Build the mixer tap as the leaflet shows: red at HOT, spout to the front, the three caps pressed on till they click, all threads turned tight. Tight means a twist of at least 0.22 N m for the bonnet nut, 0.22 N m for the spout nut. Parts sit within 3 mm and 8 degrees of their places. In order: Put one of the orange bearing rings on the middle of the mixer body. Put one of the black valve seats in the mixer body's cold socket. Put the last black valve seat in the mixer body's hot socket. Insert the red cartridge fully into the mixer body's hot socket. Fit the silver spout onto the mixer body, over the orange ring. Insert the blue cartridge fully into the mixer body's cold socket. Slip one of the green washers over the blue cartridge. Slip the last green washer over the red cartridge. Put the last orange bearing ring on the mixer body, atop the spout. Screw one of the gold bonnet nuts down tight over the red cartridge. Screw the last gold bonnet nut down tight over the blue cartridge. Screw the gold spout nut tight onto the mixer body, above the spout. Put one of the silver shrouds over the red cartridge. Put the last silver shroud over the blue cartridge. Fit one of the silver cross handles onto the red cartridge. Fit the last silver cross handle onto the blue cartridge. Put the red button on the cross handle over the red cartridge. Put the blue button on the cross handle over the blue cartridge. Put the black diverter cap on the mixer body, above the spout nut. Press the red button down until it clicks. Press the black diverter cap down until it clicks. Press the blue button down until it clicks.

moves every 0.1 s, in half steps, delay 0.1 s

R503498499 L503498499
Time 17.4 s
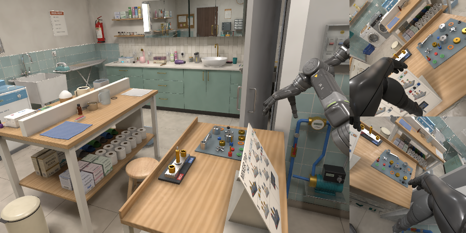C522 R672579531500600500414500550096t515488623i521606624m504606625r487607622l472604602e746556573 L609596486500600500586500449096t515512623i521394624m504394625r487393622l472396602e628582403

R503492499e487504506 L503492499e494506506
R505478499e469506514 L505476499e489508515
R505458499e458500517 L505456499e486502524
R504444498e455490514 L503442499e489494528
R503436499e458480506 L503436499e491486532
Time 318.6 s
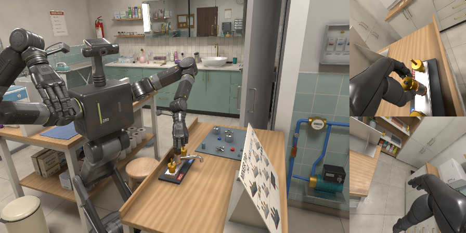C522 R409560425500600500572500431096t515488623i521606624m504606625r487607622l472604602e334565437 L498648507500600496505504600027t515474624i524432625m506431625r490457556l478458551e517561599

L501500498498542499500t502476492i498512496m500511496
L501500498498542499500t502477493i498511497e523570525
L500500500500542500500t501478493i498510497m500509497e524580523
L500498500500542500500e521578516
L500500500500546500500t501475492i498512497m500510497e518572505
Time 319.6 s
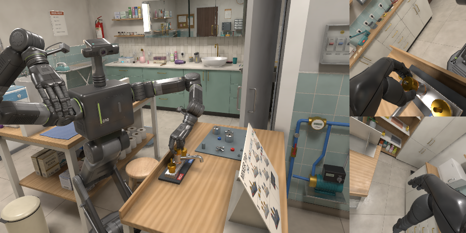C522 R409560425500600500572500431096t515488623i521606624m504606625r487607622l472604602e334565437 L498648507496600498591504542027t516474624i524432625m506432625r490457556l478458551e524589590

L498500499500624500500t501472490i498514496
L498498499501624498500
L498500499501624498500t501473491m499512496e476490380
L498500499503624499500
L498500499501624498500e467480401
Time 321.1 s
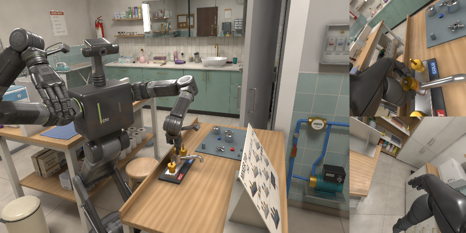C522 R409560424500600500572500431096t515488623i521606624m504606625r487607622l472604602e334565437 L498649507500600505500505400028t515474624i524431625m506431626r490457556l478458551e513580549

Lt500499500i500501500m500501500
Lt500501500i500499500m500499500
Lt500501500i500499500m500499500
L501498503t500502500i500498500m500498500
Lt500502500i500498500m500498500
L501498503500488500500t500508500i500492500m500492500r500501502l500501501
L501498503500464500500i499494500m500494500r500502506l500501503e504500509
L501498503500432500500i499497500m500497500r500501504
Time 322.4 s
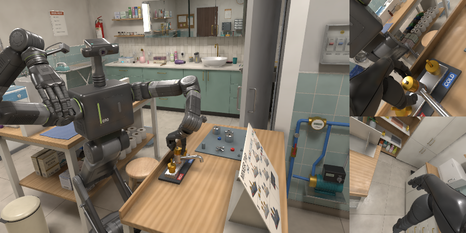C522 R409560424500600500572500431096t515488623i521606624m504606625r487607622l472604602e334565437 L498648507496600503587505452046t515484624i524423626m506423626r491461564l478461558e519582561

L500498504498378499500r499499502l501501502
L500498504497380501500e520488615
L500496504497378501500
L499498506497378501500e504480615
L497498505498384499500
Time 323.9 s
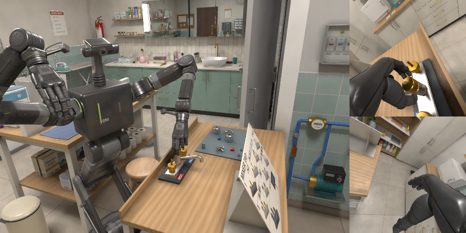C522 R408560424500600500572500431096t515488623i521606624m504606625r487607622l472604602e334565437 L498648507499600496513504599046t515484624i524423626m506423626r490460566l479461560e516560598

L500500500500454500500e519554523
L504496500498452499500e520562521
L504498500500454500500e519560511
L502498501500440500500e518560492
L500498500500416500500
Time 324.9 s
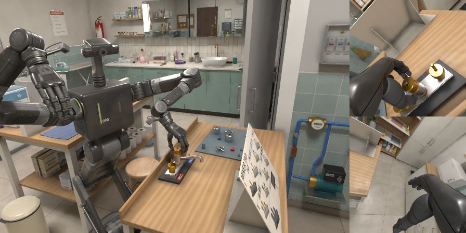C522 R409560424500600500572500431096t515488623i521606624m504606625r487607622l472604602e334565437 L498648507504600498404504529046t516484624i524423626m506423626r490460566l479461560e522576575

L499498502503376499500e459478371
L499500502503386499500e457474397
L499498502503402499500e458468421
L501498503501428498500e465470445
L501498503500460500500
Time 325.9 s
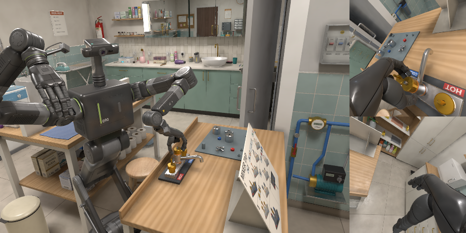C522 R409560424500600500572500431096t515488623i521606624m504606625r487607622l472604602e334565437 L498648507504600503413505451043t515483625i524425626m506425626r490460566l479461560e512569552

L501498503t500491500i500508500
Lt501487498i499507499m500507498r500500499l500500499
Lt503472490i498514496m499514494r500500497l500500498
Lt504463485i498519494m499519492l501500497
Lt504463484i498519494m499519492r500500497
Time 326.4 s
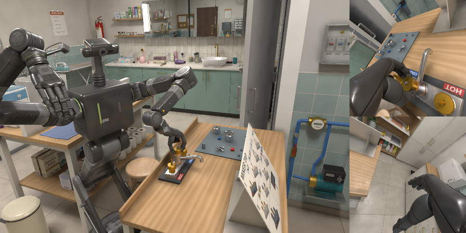C522 R409560424500600500572500431096t515488623i521606624m504606625r487607622l472604602e334565437 L498649507504600502413505451027t515474624i524432625m506431625r490460564l479461558e512569552

Lt504461483i497522493m500521492r500500497l501499497
Lt504462483i497521493m500520492
Lt504465486i497519494m500519493r500500497l500500498
L501498503501504498500t503469488i498516495m499516494r500499497l500500498
L501498503501524498500t502474491i498513496m499513495l500500498
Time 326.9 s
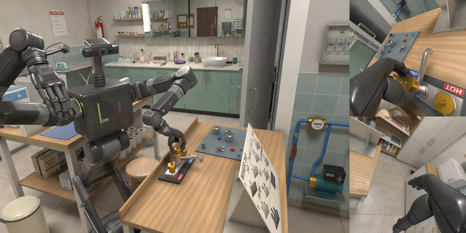C522 R409560424500600500572500431096t515488623i521606624m504606625r487607622l472604602e334565437 L498648507504600503413505452027t515474624i524432625m506432625r490460559l479461554e512569552

L501498503500548500500t501478493i498511497m500511496r500499498l500499498
L501498503499576502500t501481495i498510498m500510497r500499498l500499498e514480545
L502498504500596500500t501483495i499509498m500509497
L501498505500610500500r500499499l500499499e523480585
L500498504500612500500r500499499l500499499
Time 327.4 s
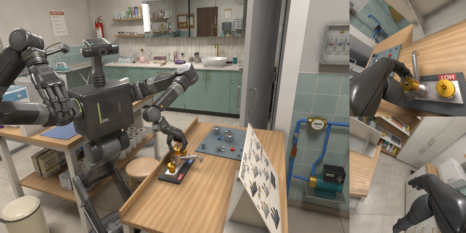C522 R408560424500600500572500431096t515488623i521606624m504606625r487607622l472604602e334565437 L498648507505600500401505510028t516475624i524433625m506432625r490459557l478459552e515566563

L501498503500612500500t501477493i498511497m500510496e528496620
L501498503499612502500t501474491i498513496m500512495r499499499e528524636
L502498504499612502500t501472491m500513495
L502498504497612501500t501472490i498514496
L502498504498602499500
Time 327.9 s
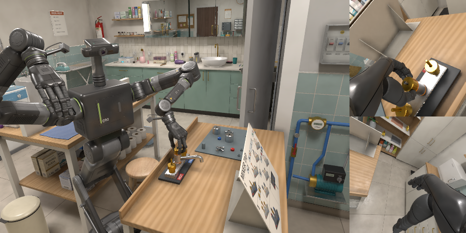C522 R409560424500600500572500431096t515488623i521606624m504606625r487607622l472604602e334565437 L498649507503600497447504584027t516474624i524433625m506432625r489457556l478458551e521570593

L501498503499594502500t501473491e488488565
L502498501499582502500
L502498501499566502500t501476492i498513496m500513495
L502498501499552502500t501477493m500512496
L503498499500544500500t501478493i498512496m500511496e497488494
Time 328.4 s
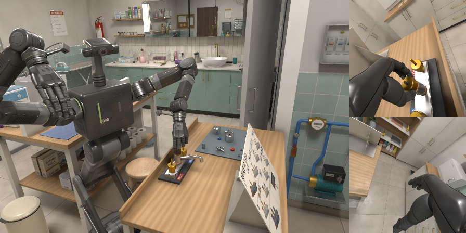C522 R409560424500600500572500431096t515488623i521606624m504606625r487607622l472604602e334565437 L498649507500600496507504600027t515474624i525432625m506432625r489457556l478458551e518563600

L503498499500544500500i498511497e511536509
L503498499500548500500e523574525
L503498499500560500500t501476493e526596519
L503498499500570500500e525606505
L503498499499582502500
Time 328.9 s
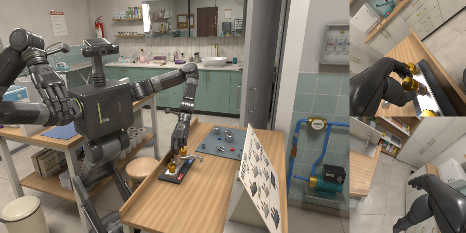C522 R409560425500600500572500431096t515488623i521606624m504606625r487607622l472604602e334565437 L498649507498600497548504588028t516475624i524433625m506432625r489457556l478458551e522579602

L503498499499594502500
L501498498499600502500
L501498498500592500500t499478493i498512496
L500498500500580500500
L500498500500574500500
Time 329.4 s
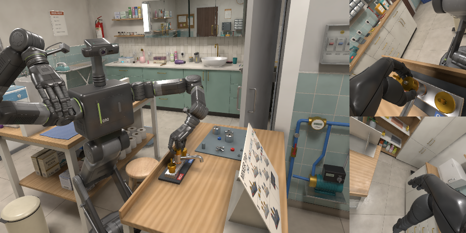C522 R409560424500600500572500431096t515488623i521606624m504606625r487607622l472604602e334565437 L498649507495600498594505535027t516474624i524432625m506432625r489457556l478458551e524589588

L500498500500570500500t499475492i497513496m500512496e497502429
L500498500500570500500t500474491i497514496
L500498500501566498500t499473491
L500498500501558498500m500513495
L500498500501548498500t498474491
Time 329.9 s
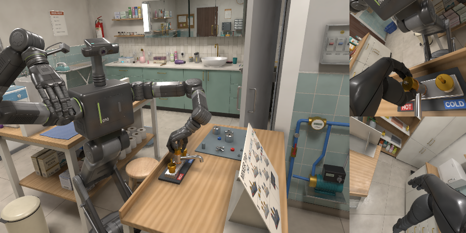C522 R409560424500600500572500431096t515488623i521606624m504606625r487607622l472604602e333565437 L498649507495600501598505479027t518474624i523432625m506432625r489457556l478458551e523590574

L499498502501542498500
L499498502501536498500e492496466
L501498503501524498500t495474491m500512496
hold
hold
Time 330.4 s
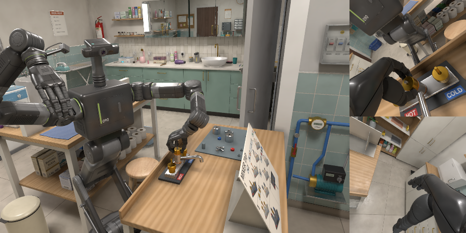C522 R408560424500600500572500431096t515488623i521606624m504606625r487607622l472604602e334565437 L498649507496600502592505461027t519474624i523431625m506433625r489457556l478458551e522590567

hold
L501498503500508500500t493475491
L501498503500516500500t495466486i498520494m500516493
L501498503500524500500t495463484i498521493m500517492
L501498503500530500500
L501498503500528500500
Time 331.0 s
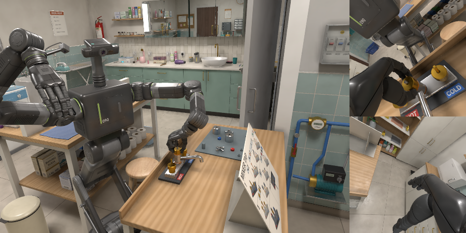C522 R409560424500600500572500431096t515488623i521606624m504606625r487607622l472604602e334565437 L498649507496600503586505450027t518473624i523432625m505433625r489457556l478458551e521590564

L501498503500524500500t494465485m500517493
Lt493466486i498520494m501516494
L501498503500508500500t492468487i498519494m501515494
Lt491470488i498518494m501514494e498490496
Lt491471489i498517495m500513495
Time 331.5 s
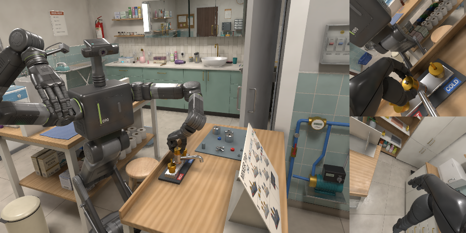C522 R409560424500600500572500431096t515488623i521606624m504606625r487607622l472604602e334565437 L498649507496600503581505442027t518474624i524431625m506433625r489457556l478458551e520590562

Lt490472489i498516495
Lt490473490m501513495
L501498503500506500500t490474490
L501498503500514500500
L501498503500522500500t490473489
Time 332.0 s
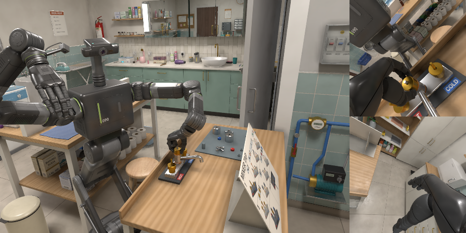C522 R409560424500600500572500431096t515488623i521606624m504606625r487607622l472604602e334565437 L498649507496600503580505440027t517474624i524431625m506432625r489457556l478458551e520589561

L501498503500528500500t490471489i498517495
L499498502500530500500t491468487i498518494m500515494
L498498499500528500500t492466486i498519494m500517493
L498498499500520500500
L498498499499512502500t492466485
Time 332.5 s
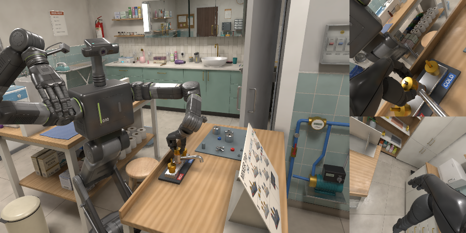C522 R409560424500600500572500431096t515488623i521606624m504606625r487607622l472604602e334565437 L498649507497600505567505426027t517474624i524432625m507431626r489457556l478458551e519589558

Lt492466486
Lt491467486i497517494
hold
Lt496476492i498513496m499513495
L496496500t497491498i500504499m500505499
Lt500501500i500499500m500499500
Lt499501500i500499500
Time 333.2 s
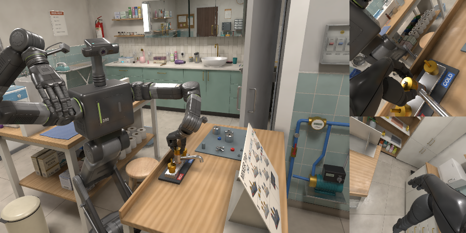C522 R409560424500600500572500431096t515488623i521606624m504606625r487607622l472604602e334565437 L498649507497600504565506425030t518475624i525431625m507430626r489457556l478458551e519589558

L498496499t498501500i500498500m500498500
Lt498502500i500498500m500498500
L499494502t499505500i499495500m500495500r500501501l500501501
L499480502t499511500i499489500m500490500r501503503
L500462504500498500500t499514500i499485500m500487499r500502506l501502505
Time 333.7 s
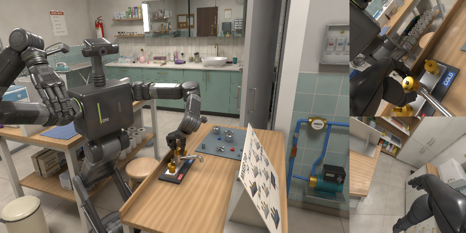C522 R409560424500600500572500431096t515488623i521606624m504606625r487607622l472604602e333565437 L498647507496600504565506424042t516481624i524424626m507424626r490459557l478459552e519589557

L507450508498484499500i499490500m500491499l501501504e505470519
L515450518500468500500i500496500r500500503
L539470536500448500500r500500502l500500502
L559492554500436500500r500500502
L574510568500428500500r500500502l500500502e525508613
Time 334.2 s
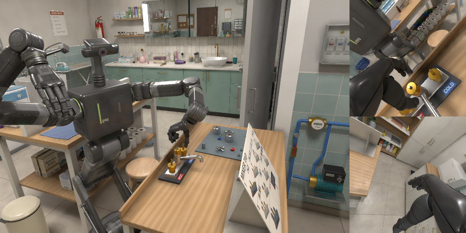C522 R409560424500600500572500431096t515488623i521606624m504606625r487607622l472604602e334565437 L506640513496600503587505451062t515492624i524415626m507415625r490460563l478461557e522585569

L577514571500428500500r500500502e518508614
L576514569500428500500r500500502l501500502e509508613
L574512568500428500500r500500502e503510608
L574512568500426500500
L574512568500428500500l500500501
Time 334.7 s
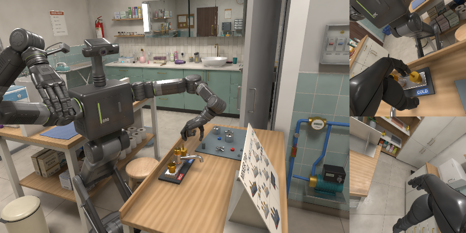C522 R409560424500600500572500431096t515488623i521606624m504606625r487607622l472604602e333565437 L524643529495600500599505509062t515492624i524415626m507415625r490460566l479461559e524587595

L575514566500428500500
L575512566499428497500
L575512566499428497500
L571512566500430500500
Re499500502 L570512563500428500500e472504574
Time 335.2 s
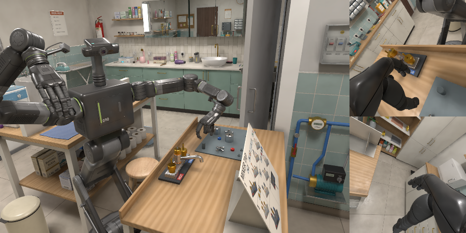C522 R409560425500600500572500431096t515488623i521606624m504606625r487607622l472604602e333565437 L539646543496600497582505558062t516492624i524415626m507415625r490460566l478461559e519591616

L569512560500428500500
L569510560499428497500
L569510560501430498500
L568512562500428500500
L569512560500428500500
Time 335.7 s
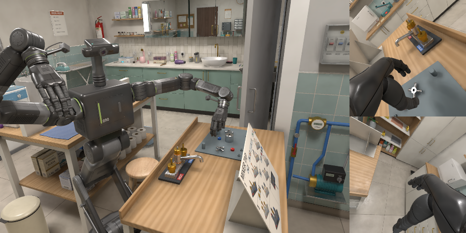C522 R409560425500600500572500431096t515488623i521606624m504606625r487607622l472604602e333565437 L558650559498600495530505595062t516492624i524415626m507415625r490460566l478461559e512593631

L569512560498428499500
L569510560499428497500
L566510558501430498500
L562510554501436498500
L548508541500450500500
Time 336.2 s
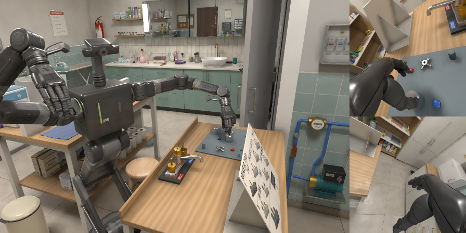C522 R409560425500600500572500431096t515488623i521606624m504606625r487607622l472604602e333565437 L572652571501600495479505598062t516492624i524415626m507415625r490460566l478461559e506594639

L534504529500464500500
L516500512501482498500
hold
hold
L498498499500500500500
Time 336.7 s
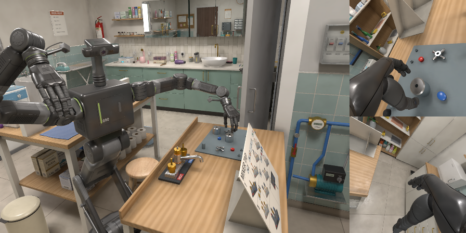C522 R409560425500600500572500431096t515488623i521606624m504606625r487607622l472604602e333565437 L577653575502600495464505593062t516492624i524415626m507415625r490460566l478461559e505595641

hold
L499506497
L500520496
L500536493
L498548492
L500548493
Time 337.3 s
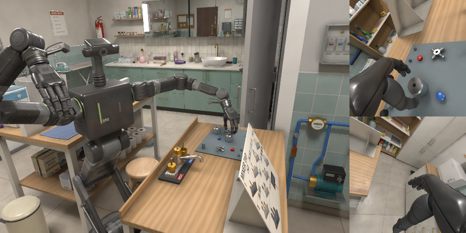C522 R409560425500600500572500431096t515488623i521606624m504606625r487607622l472604602e333565437 L577660574502600495464505593062t516492624i524415626m507415625r490460566l478461559e506595640

L499540495
L499524497
hold
hold
hold
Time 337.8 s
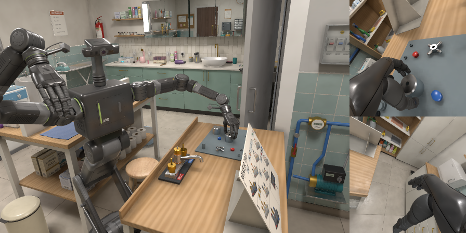C522 R409560425500600500572500431096t515488623i521606624m504606625r487607622l472604602e333565437 L577665574502600495464505593062t516492624i524415626m507415625r490460566l478461559e507596639

L500498500
hold
Lt499495500i500505500m500505500
hold
Lt500495500m500505500
Lt500496500i500505500m500505500
Lt500496500i500505500m500505500
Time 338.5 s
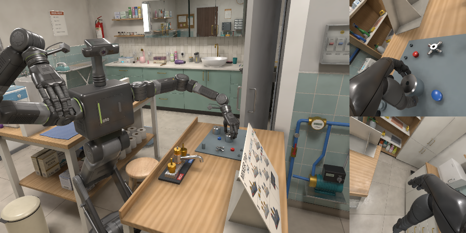C522 R409560425500600500572500431096t515488623i521606624m504606625r487607622l472604602e333565437 L577665574502600495464505593051t515486624i524420626m507421625r490460566l478461559e507596639

Lt500496500i500505500m500505500
Lt500496500i500506500m500505500
Lt500497500i499502500m500501500
Lt501489499i499505499m499504499r500500498l501500498
Lt502480496i499509498m499508497r500500497
L498488499t502478495i499510498m500510497l501500497
L498472499t502477495i499512498m500511497r500500497
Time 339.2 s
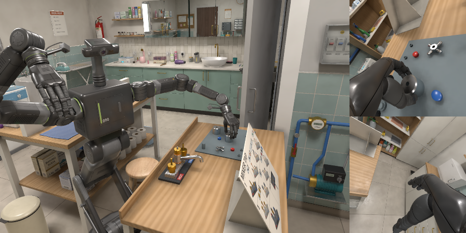C522 R409560425500600500572500431096t515488623i521606624m504606625r487607622l472604602e333565437 L577664574502600495464505593043t515482624i524425625m506425625r490460563l479461557e507596639

L487454486500502500500i499513497r500500497l501500498
L468446468l500500498
L444446445500504500500t501478495r500500497l500500498
L424454427500504500500
L414460416500504500500i498512498r500499497l500499498
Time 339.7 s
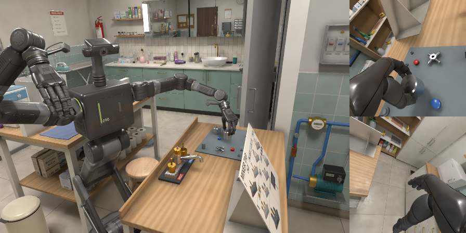C522 R409560425500600500572500431096t515488623i521606624m504606625r487607622l472604602e333565437 L568654566502600495466505594042t515483624i524425625m506426625r490460560l479461554e504595642

L410466412500504500500
L410468412500504500500
L410468412499504502500r500499498l500499498
L410466412499504502500
Re500500500 L411466414499504502500e523484472
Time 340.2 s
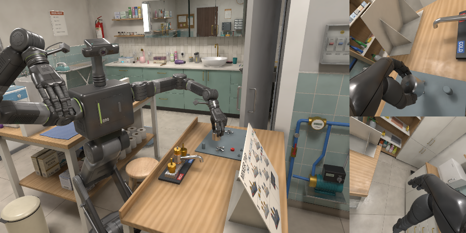C522 R409560425500600500572500431096t515488623i521606624m504606625r487607622l472604602e333565437 L549647547502600495468505595042t515483624i524425625m506426625r490459557l478459552e506594640

L411466414500504500500r499498499
L411466414500504500500
L409468413
L412468413499504502500
L412468413499504502500
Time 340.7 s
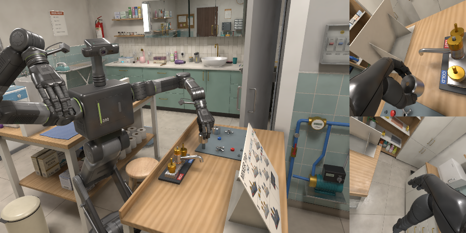C522 R409560425500600500572500431096t515488623i521606624m504606625r487607622l472604602e333565437 L528640527502600495471505596042t515483624i524425625m506426625r490457556l478459551e513590629

L411468414499504502500e537466415
L411468414500504500500
L412466415500504500500
L411468414500504500500
L411472414500504500500e518462384
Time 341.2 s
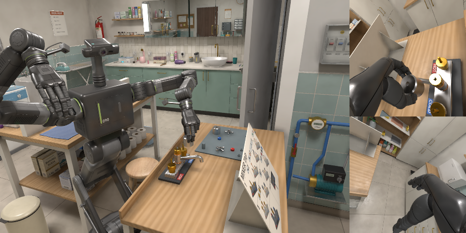C522 R409560425500600500572500431096t515488623i521606624m504606625r487607622l472604602e334565437 L505632505502600495475505597042t515483624i524425625m506426625r490457556l478459551e521582606

L417494423500504500500e512474390
L433530436500504500500e507492403
L453560457
L474568476497502501500
L491560492
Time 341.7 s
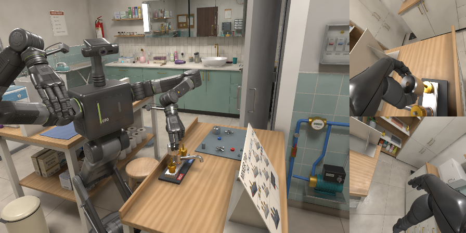C522 R408560424500600500572500431096t515488623i521606624m504606625r487607622l472604602e333565437 L491637491502600496477504597042t515483624i524425625m506426625r490457556l478459551e523581586

L499552502
L500536504
L499518502500500500500
hold
hold
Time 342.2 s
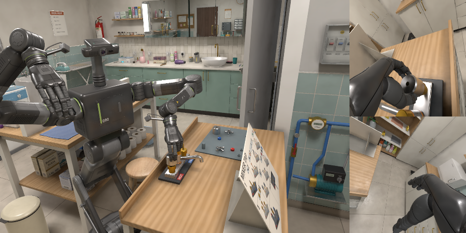C522 R409560424500600500572500431096t515488623i521606624m504606625r487607622l472604602e333565437 L491647490501600495477505597042t515483624i524425625m506426625r490457556l478459551e524586584

hold
L502502501
L501506498
L501512498
L500514500
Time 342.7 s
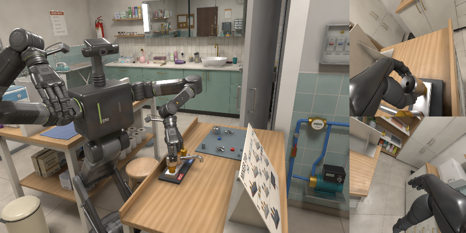C522 R409560424500600500572500431096t515488623i521606624m504606625r487607622l472604602e333565437 L491649490501600495477505597042t515483624i524425625m506426625r490457556l478459551e524587584

L501516503
L501518503
L501526503
L501534503e500514493
L501534503
